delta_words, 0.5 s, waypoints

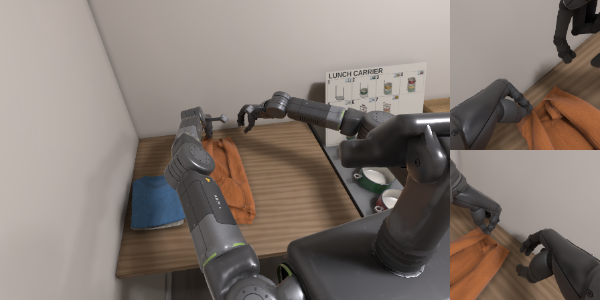R 49 670 828, -30 95 4, -40 -16 90, 25, tips 15 27 124, 24 67 125, 7 67 125, -10 40 66, -22 39 60. L -97 711 832, 7 99 10, -5 10 -99, 0, tips 13 -44 124, 23 -46 124, 9 -54 128, -10 -43 56, -22 -42 51. Base. Camera 764, -3 69 72, 100 4 0

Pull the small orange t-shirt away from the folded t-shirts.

R right 8 down 2 away 3 tipnear 1 tipright 1 open 1t500500500i500500500m500500500r500500500l501500499 L right 11 down 17 away 5 tipaway 0t504480491i498507497m496515492r500500500l500500500 B500500500
